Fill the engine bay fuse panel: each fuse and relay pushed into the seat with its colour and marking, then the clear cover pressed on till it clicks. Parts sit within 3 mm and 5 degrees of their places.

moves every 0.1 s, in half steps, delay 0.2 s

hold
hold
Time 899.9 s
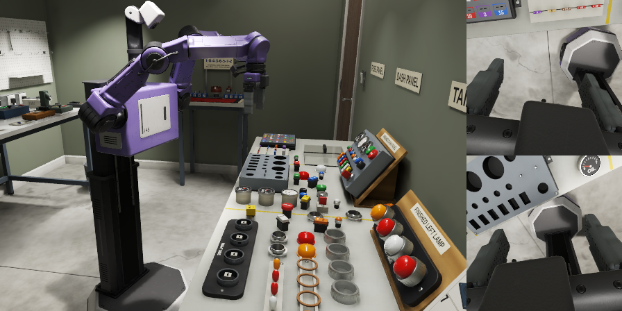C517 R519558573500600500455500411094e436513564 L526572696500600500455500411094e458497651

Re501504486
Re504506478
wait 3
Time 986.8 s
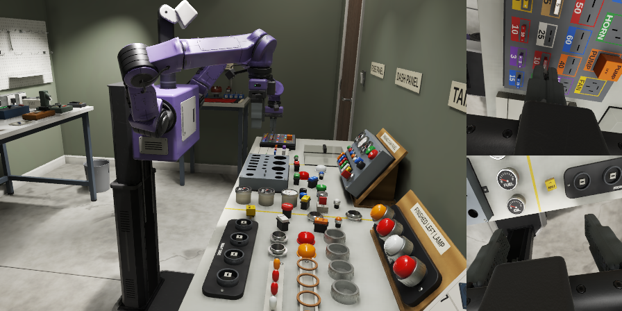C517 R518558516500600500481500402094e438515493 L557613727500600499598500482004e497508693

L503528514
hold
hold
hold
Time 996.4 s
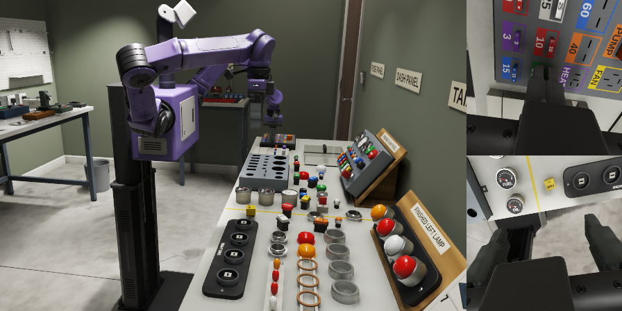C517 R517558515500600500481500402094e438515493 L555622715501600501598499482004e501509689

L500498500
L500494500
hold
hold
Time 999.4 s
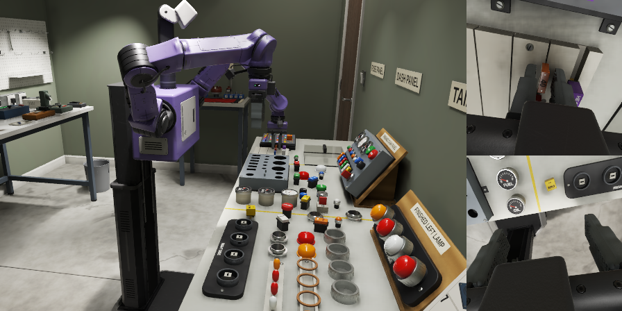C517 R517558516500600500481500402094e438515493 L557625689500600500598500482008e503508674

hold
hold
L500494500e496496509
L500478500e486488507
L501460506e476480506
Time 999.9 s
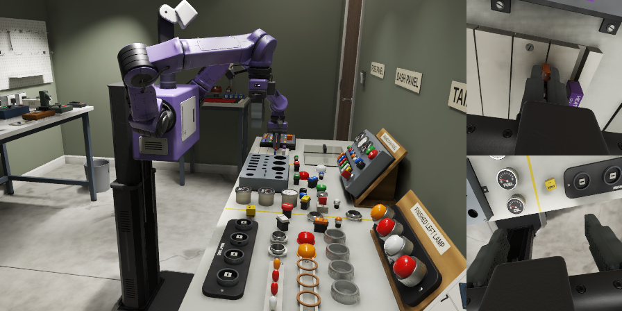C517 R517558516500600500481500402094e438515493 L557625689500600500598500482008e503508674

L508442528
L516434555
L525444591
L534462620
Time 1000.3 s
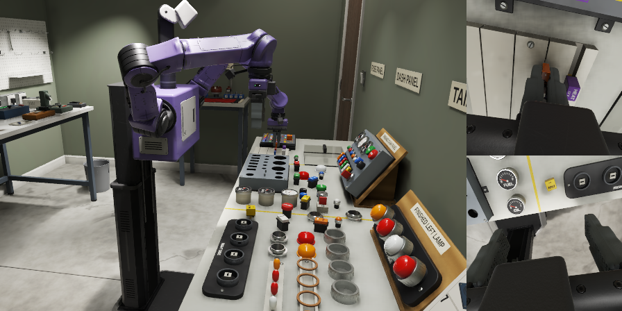C517 R517558516500600500481500402094e438515493 L557619691500600500598500482008e499505676

L542484639500500500500
L541502641
L534516620
L523524587
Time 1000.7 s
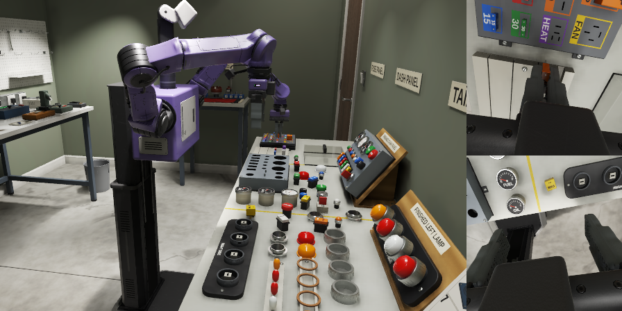C517 R517558516500600500481500402094e438515493 L563613709500600499598500482008e501508686

L514520552
hold
hold
hold
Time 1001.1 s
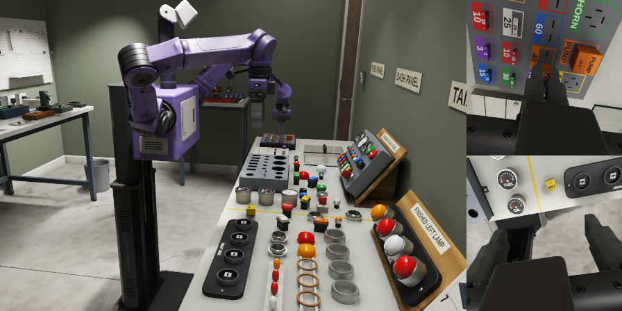C517 R518558516500600500481500402094e438515493 L567616723500600500598500481008e504514692

hold
L500504500
L500508500
L500512500
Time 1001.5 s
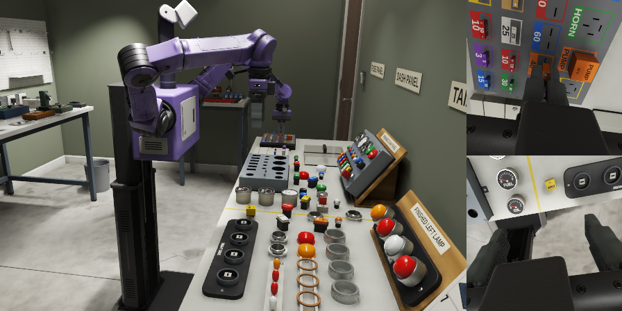C517 R517558516500600500481500402094e438515493 L567616723500600500598500482008e504514693

L500514500
L499516498
L499518498
L500522500
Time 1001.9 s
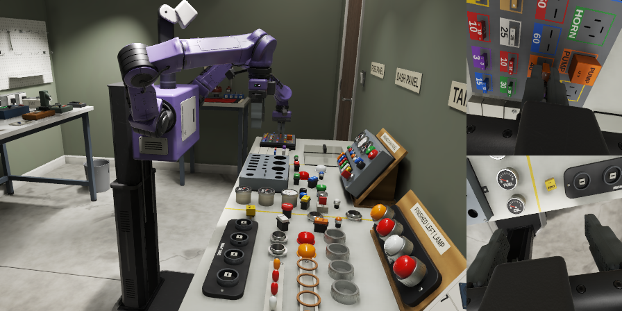C517 R518558516500600500481500402094e438515493 L567618723500600500598500482008e505515693

L500526500
L500528500
L500530500
L500536500
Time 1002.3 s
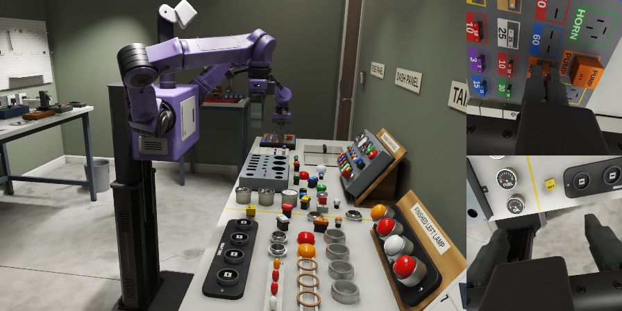C517 R517558516500600500481500402094e438515493 L567620723501600500598500481008e506516693

L501540502
hold
L501530502
L501514502
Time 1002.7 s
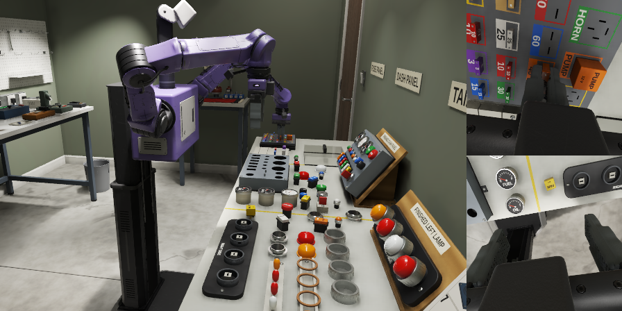C517 R516558515500600500481501402094e438515493 L567621723501600500598499481008e507517693

L501500502
L501496502
hold
hold
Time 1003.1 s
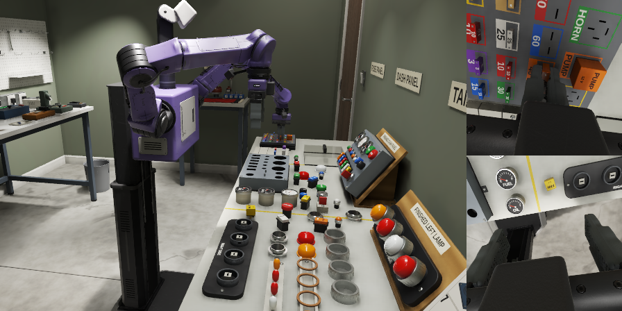C517 R517558516500600500481500402094e438516493 L567621723500600500598500481008e506517693

hold
hold
L501496502500500500514
L501498502
hold
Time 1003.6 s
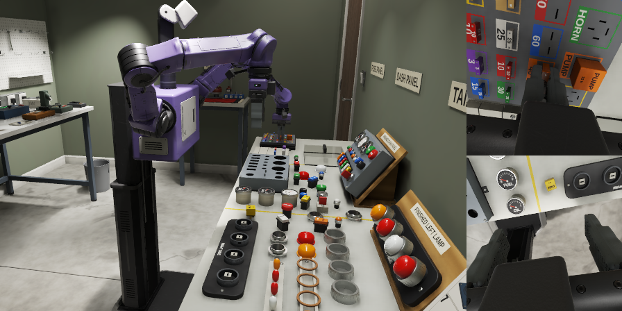C517 R518558516500600500481500402094e438515493 L567621723500600500598500481019e506516693

L499498498
L499480498
L499462494
L492452468
L482452435
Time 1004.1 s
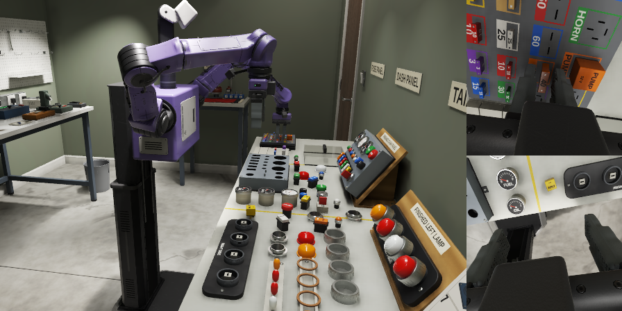C517 R518558516500600500481500402094e438515493 L567619723500600500598500481022e505515692

L473464401500500500500
L467474377
L462488364
L460498360e469462428
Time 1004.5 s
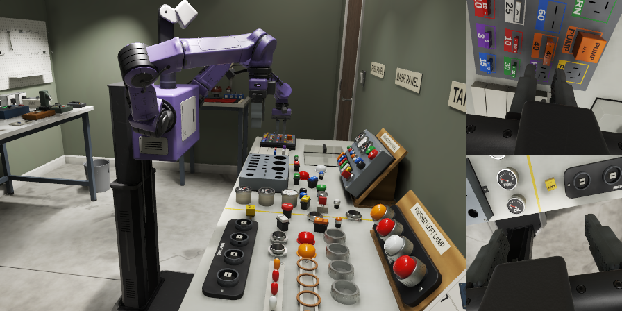C517 R518558516500600500481500402094e438515493 L565613715500600500598500482022e502510687

L459510359
L460520365
L466538384
L474556412
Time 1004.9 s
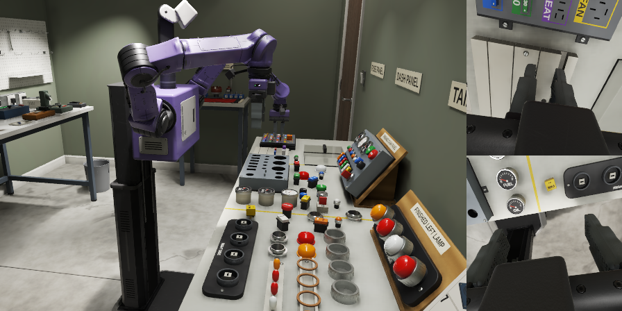C517 R517558516500600500481500402094e438515493 L558612691500600500598500482022e496502673

L485566447
L493564474
L497546490
L498526496
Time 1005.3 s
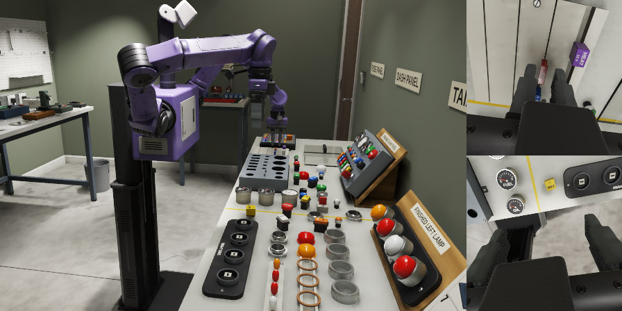C517 R517558516500600500481500402094e438515493 L555619678500600501598500482022e498503667

hold
hold
hold
hold
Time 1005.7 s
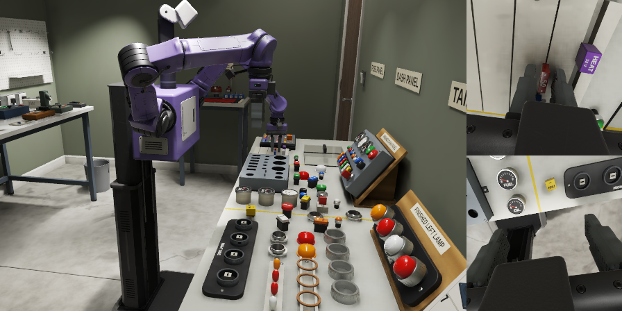C517 R518558516500600500481500402094e438515493 L554625677500600500598500482022e501506667

L501500502500500500478
hold
L500500500
hold
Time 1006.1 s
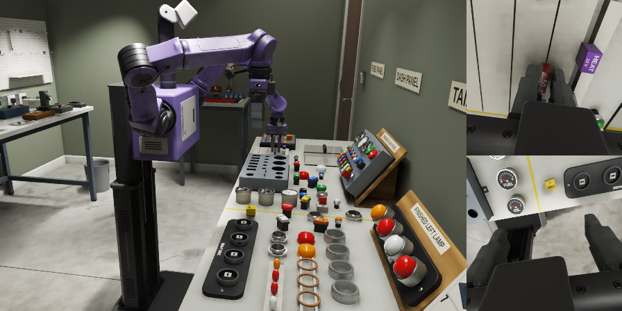C517 R518558516500600500481500402094e438515493 L554625677500600500598500482008e501506667

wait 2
L500496500
L500478500
L501458502
L501430506
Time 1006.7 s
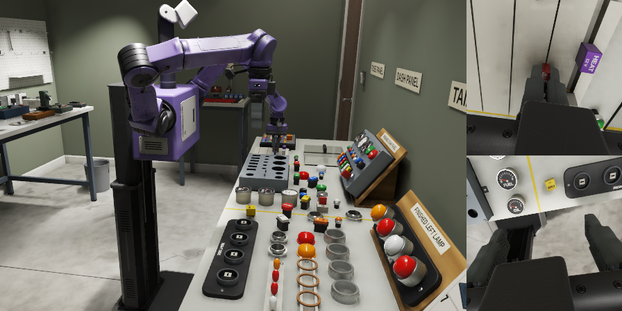C517 R518558516500600500481500402094e438515493 L554625677500600500598500482008e501506667

L502414517
L512422553
L521440591
L530464622
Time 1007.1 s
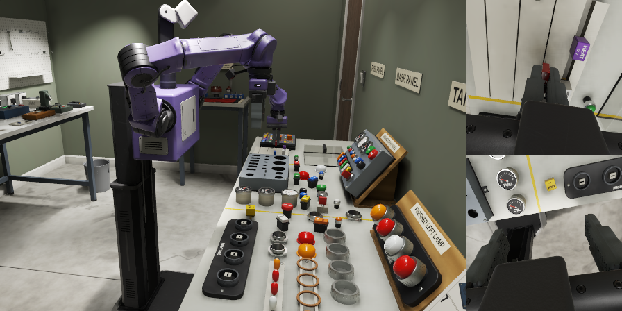C517 R517558516500600500481500402094e438515493 L555614678500600500598500482008e496502667

L534480638
L535490644
L534494645
L533498648
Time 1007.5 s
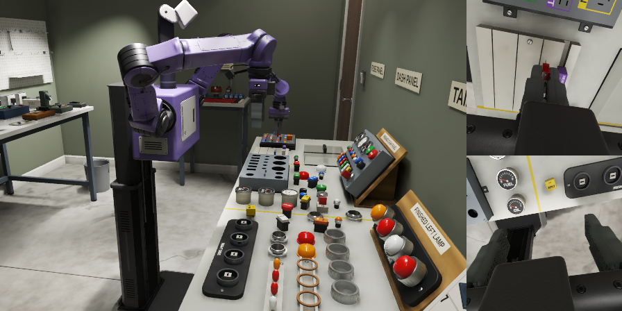C517 R518558516500600500481500402094e438515493 L559608696500600499598500482008e495502675

L533502648e527548585
L536508649
L534514645
L531524631
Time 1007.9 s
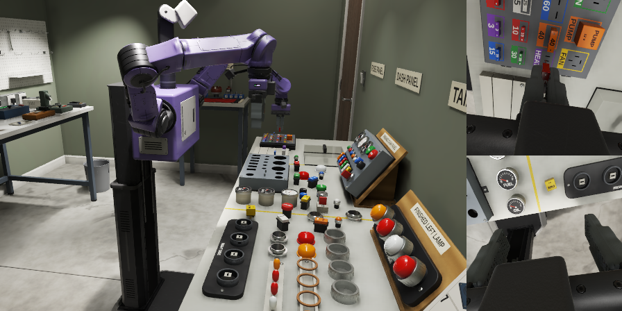C517 R517558516500600500481500402094e438515493 L565608722500600499598500482008e501510691

L526532609
L518538572
L509540538
L505530513
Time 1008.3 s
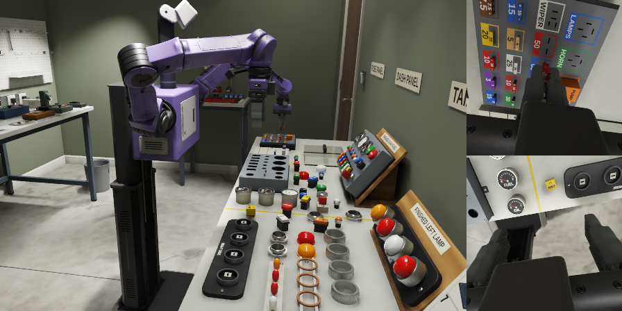C517 R518558516500600500481500402094e438515493 L570612740500600500598500482008e505520701

hold
hold
L500502500
hold
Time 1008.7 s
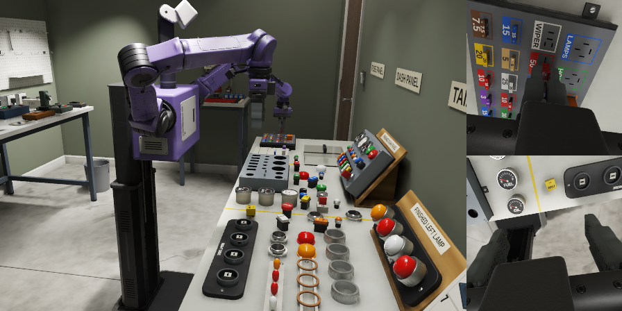C517 R517558516500600500481500402094e438515493 L570616742500600500598500482008e506523702

hold
L500504500
L499508498
L499512498
L499514498
L500516500
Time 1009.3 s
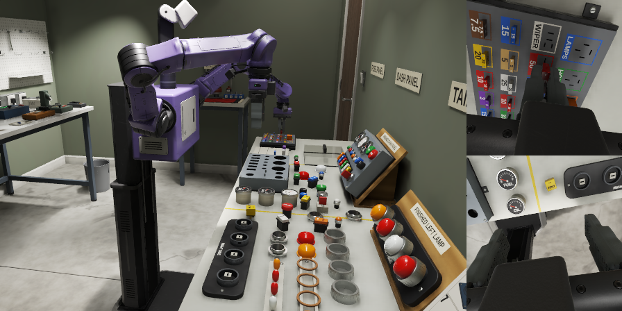C517 R517558516500600500481500402094e438515493 L570617742500600500598500482008e507523703

L500518500
L500520500
L500524500
L500526500
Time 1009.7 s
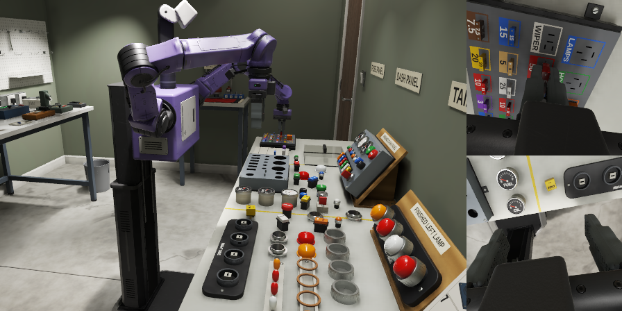C517 R517558516500600500481500402094e438515493 L570619742500600500598500482008e507524703

L500530500
L500534500
L500534500
L500534500
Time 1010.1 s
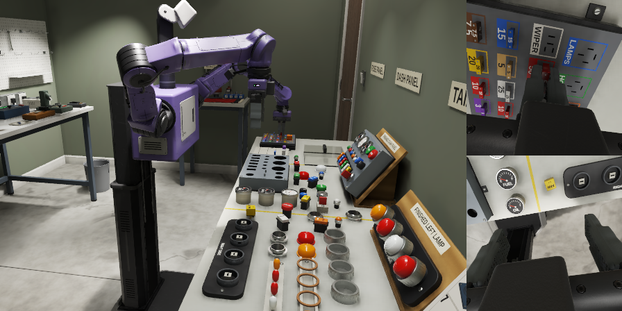C517 R517558516500600500481500402094e438515493 L570621742501600501598500482008e508525703

L500530500
L500514500
L500498500
L500496500
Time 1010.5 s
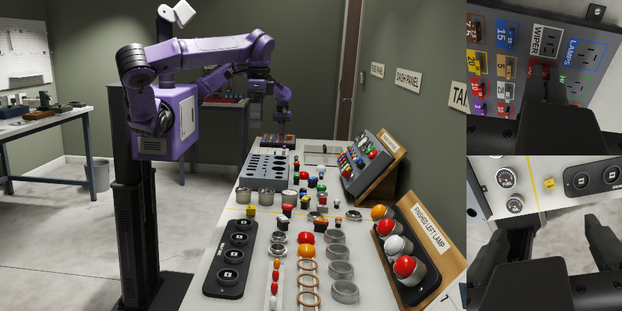C517 R517558515500600500481501402094e438515493 L570621742501600501598499482008e508526703

L500494500
hold
hold
L500494500
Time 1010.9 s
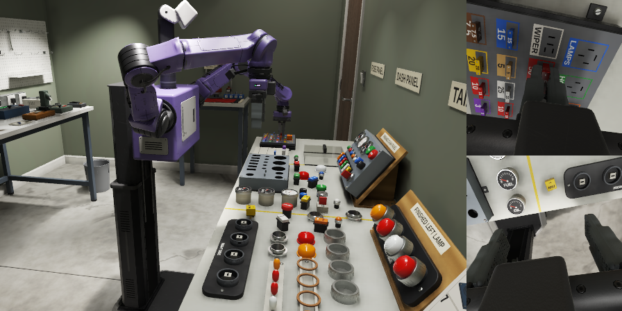C517 R518558516500600500481500402094e438515493 L570621742500600500598500482008e508525703

hold
hold
L500498500500500500514
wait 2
L497498499
L500482500
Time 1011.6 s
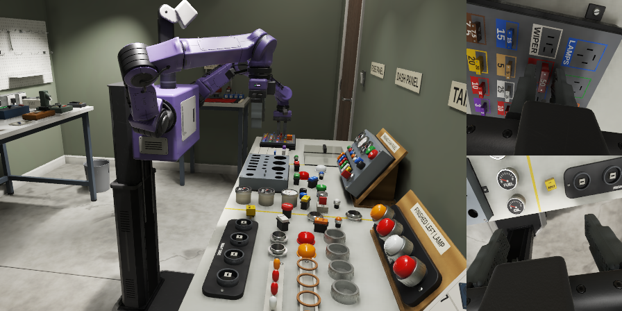C517 R517558516500600500481500402094e438515493 L570620742500600500598500482022e508525703

L498464496
L493454470
L485456438
L476466404
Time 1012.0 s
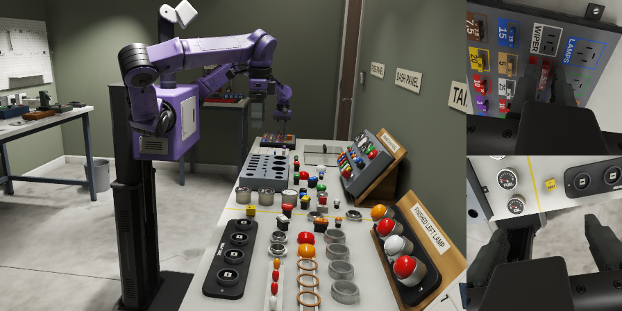C517 R518558516500600500481500402094e438515493 L570618742500600500598500482022e507524703

L471476382
L467484368500500500500
L467490364
L466494362
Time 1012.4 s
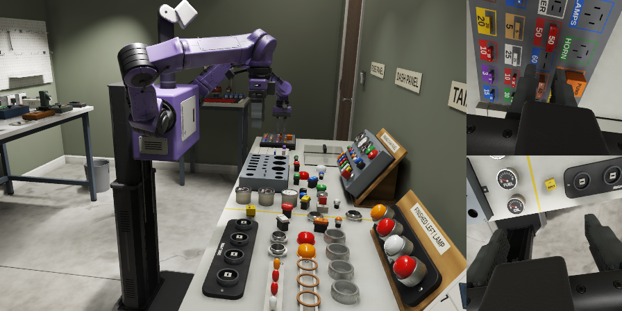C517 R517558516500600500481500402094e438515493 L568613730500600500598500482022e504515695

L466498362e472458429
L466502362e473464431
L465504360
L465508360
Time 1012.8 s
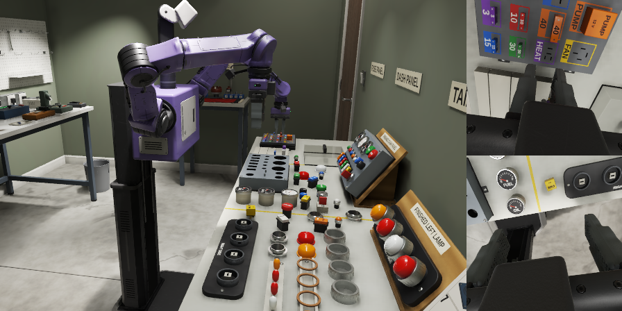C517 R517558516500600500481500402094e438515493 L562611706500600500598500482022e498505681

L466512362
L466514362
L468518367
L472534388
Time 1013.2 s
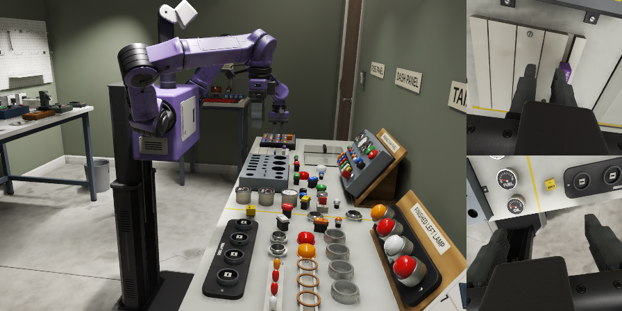C517 R517558516500600500481500402094e438515493 L557612684500600501598500482022e495501669

L478550416
L486562448
L493562474
L497546490
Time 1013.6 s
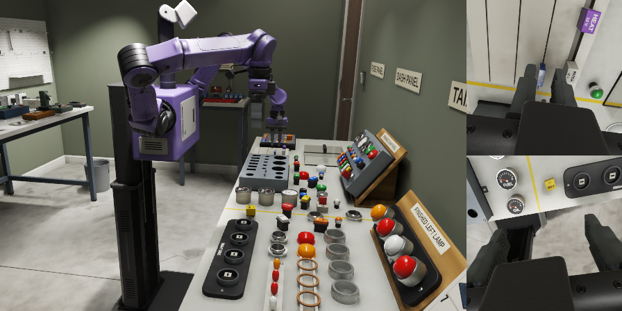C517 R517558516500600500481500402094e438515493 L552618667500600501598500482022e495503660

hold
hold
hold
hold
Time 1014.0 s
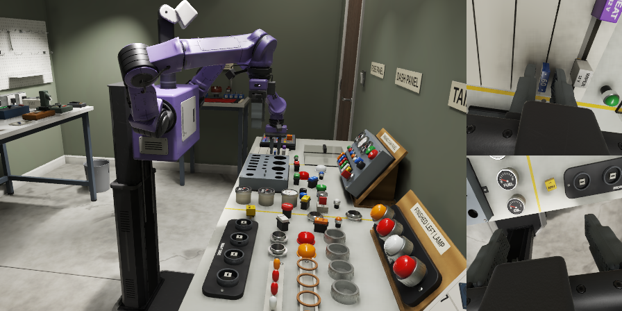C517 R518558516500600500481500402094e438515493 L552625665500600500598500482022e499505660

hold
L501500502500500500478
hold
L500500500
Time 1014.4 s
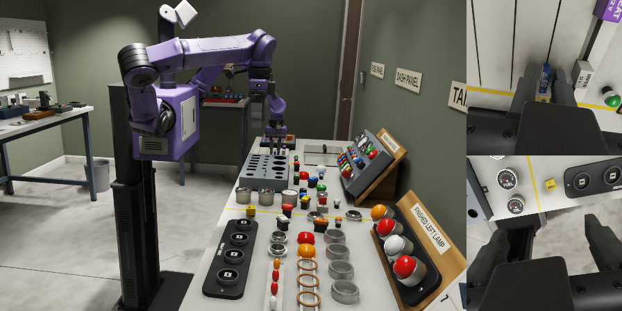C517 R518558516500600500481500402094e438515493 L552625665500600500598500482022e499505660

hold
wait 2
L500496500
L500480500
L501458502
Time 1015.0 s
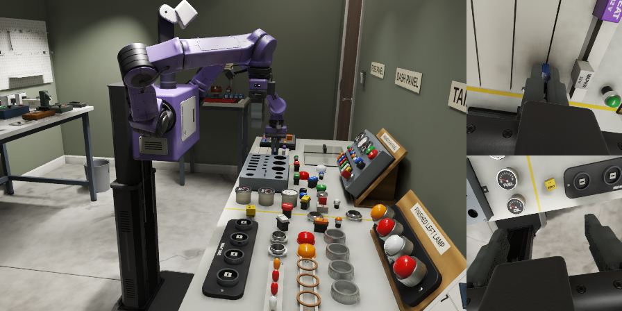C517 R518558516500600500481500402094e438515493 L552625665500600500598500482008e499505660

L501430506
L504412520
L514420556
L523440594
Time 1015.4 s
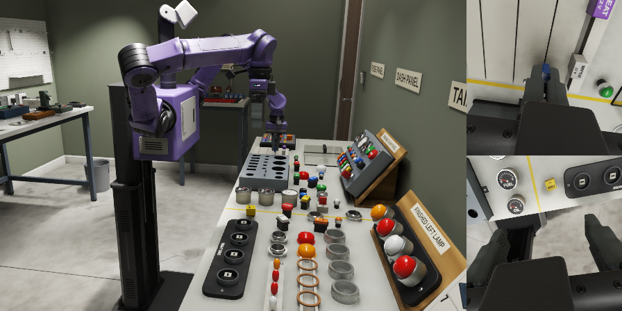C517 R518558516500600500481500402094e438515493 L552616666500600500598500481008e493501660

L531464626
L535480644
L535490651
L536494653e528526587
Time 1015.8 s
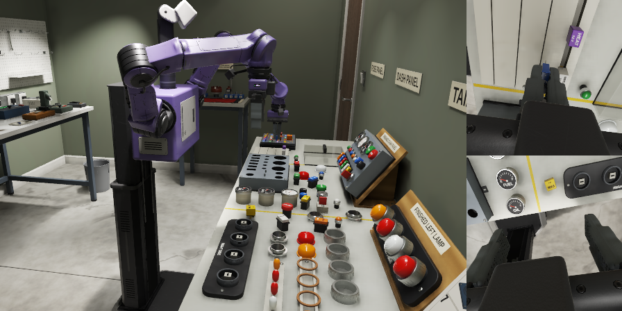C517 R517558516500600500481500402094e438515493 L556608682500600499598500482008e493500669

L536500653
L536504653
L536510653
L535514651
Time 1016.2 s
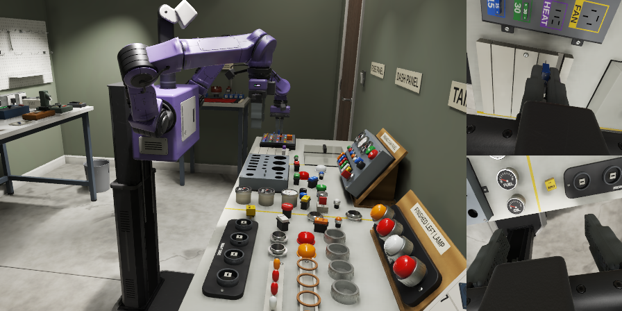C517 R517558516500600500481500402094e438515493 L562608705500600499598500481008e497505683

L531522635
L527532615
L518540577
L511542542
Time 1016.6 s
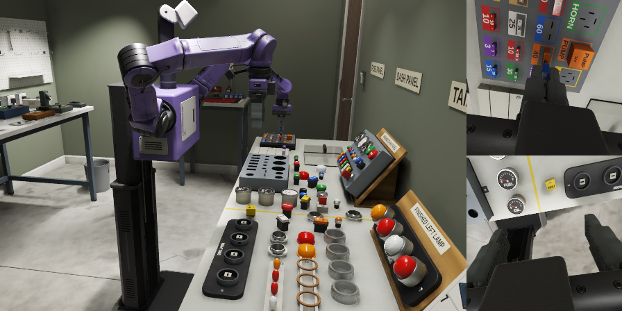C517 R518558516500600500481500402094e438515493 L567611727500600499598500482008e503513695

L506530515
L502518504
hold
hold
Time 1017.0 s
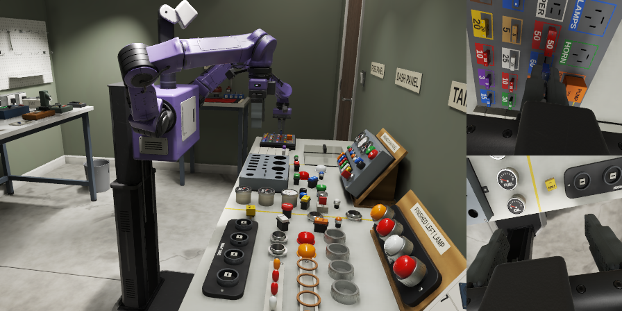C517 R518558516500600500481500402094e438515493 L569616732500600500598500482008e505518698

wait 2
L499502498
L499506498
L499510498
L500514500
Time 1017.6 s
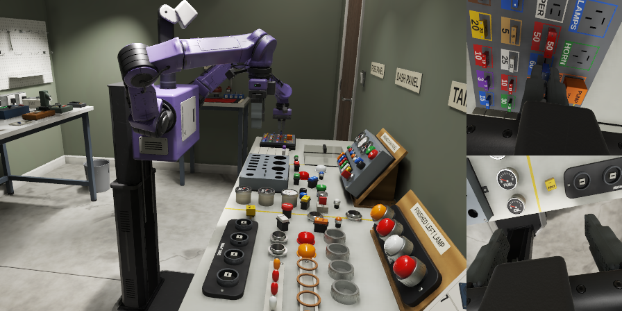C517 R518558516500600500481500402094e438515493 L569616732500600500598500482008e505518698

L500518500
L500520500
L500520500
L500524500
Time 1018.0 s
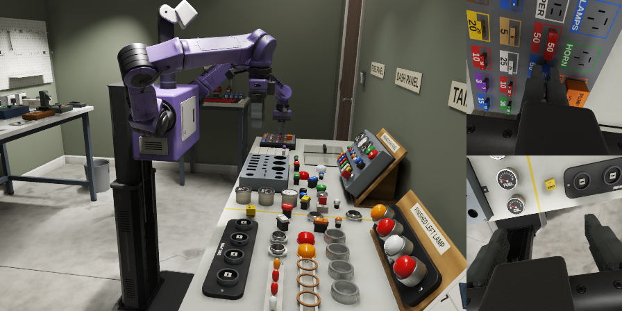C517 R517558516500600500481500402094e438515493 L568618732500600500598500482008e506519698

L500530500
L500530500
L500536500
L500540500
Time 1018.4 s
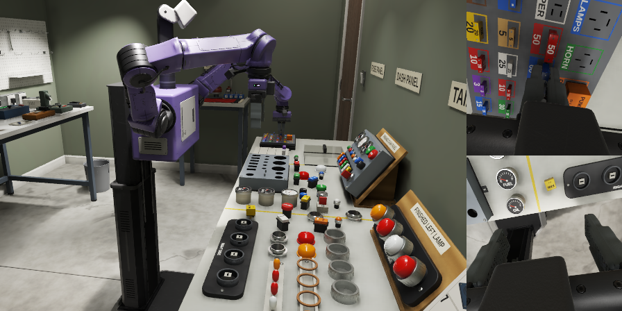C517 R517558516500600500481500402094e438515493 L568620732500600501598500482008e507520698

L500540500
L500530500
L500514500
L500498500
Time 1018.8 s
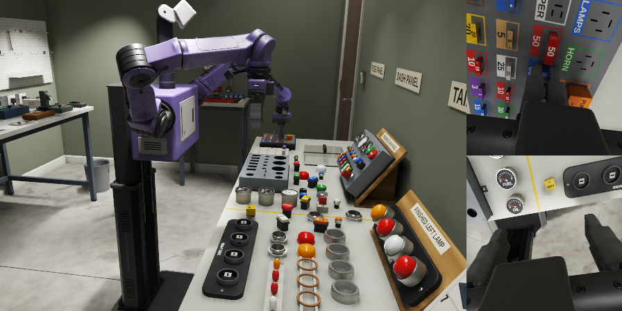C517 R517558515500600500481501402094e438515493 L568621732501600501598499482008e507521698

L500496500
L500494500
hold
hold
